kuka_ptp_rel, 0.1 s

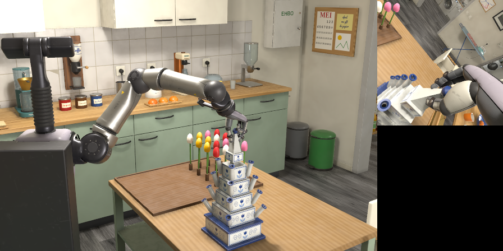R joints 156 28 -118 85 70 -71 -74, 59 -642 369, -1 1 -100, 51 -86 -1, 13, tips 13 24 104, 20 49 106, 6 50 106, -8 36 47. Torso joints 823. Base. Camera -1342 -463 833, 96 -1 -28, -2 -100 -1

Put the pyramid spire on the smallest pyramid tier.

PTP_REL {A1 -0.01, A2 0.06, A3 0.18, A4 0.28, A5 0.10, A6 0.28, A7 -0.26}
GRIP(0.6)
